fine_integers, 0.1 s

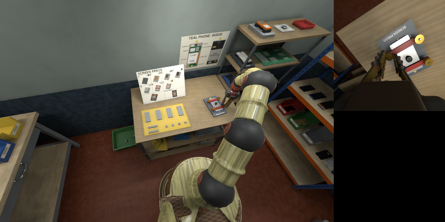R 626 -402 67, 0 0 -100, 30 95 0, 25. Base. Camera 48 178 967, 53 -6 -84, -11 -99 0
62617,-40242,6651,-4793,-31032,-34,2482,0,0,0

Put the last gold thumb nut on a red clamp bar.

62680,-40226,6627,-4750,-31064,-57,3419,17,-4,0
